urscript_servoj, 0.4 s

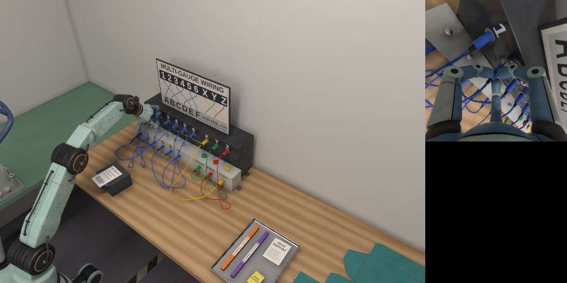R joints -14 29 46 -14 51 77, 766 130 157, 65 0 -76, 38 -87 33, 10, tips 0 -14 132, 10 5 132, -12 7 132. Torso joints 19. Base. Camera -121 -981 1186, 58 49 -65, 63 -78 -3
servoj([-0.2405, 0.5149, 0.8086, -0.2502, 0.8925, 1.3454])
rq_move(237)
set_thumb([0.000, -0.014, 0.132])
set_index([0.010, 0.005, 0.132])
set_middle([-0.012, 0.007, 0.132])
set_torso([0.019])
set_base([0.000, 0.000, 0.0000])

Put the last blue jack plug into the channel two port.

servoj([-0.2536, 0.4299, 1.0371, -0.4147, 0.6281, 1.5191])
rq_move(255)
set_thumb([-0.001, -0.002, 0.124])
set_index([0.006, 0.003, 0.130])
set_middle([-0.001, -0.005, 0.121])
